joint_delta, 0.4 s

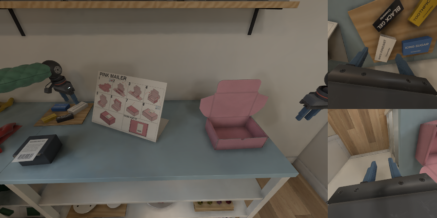R joints 121 88 -119 106 89 -83 16, 647 -663 147, 14 0 -99, -3 100 0, 34. L joints 95 56 -101 76 95 -76 -8, 915 535 95, 12 -6 -99, 44 90 0, 78. Torso joints 609. Base. Head -2 35. Camera 148 -4 565, 81 -3 -58, -3 -100 0

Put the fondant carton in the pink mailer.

R500502500503498501501500 L485466511441505504460500 T503 B500500500
